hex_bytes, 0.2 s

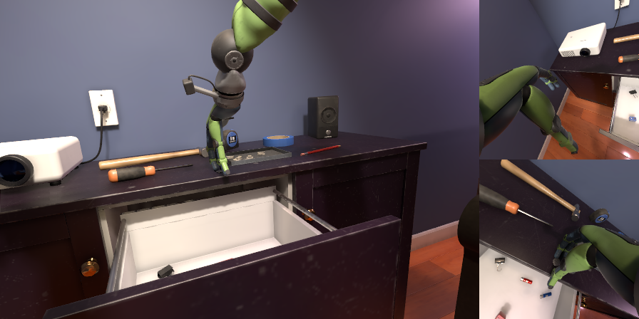R -51 148 572, 3 100 -9, -34 10 94, 48, tips 15 9 146, 23 72 144, 6 72 143. L -247 -89 193, 0 100 0, 91 0 -42, 118, tips 15 27 141, 23 -110 144, 6 -110 144. Camera 965, -2 23 97, 100 7 0

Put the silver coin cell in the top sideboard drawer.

80A77381180080080098B800800800800800800800800800800800800800800800000800800800800800800800800800
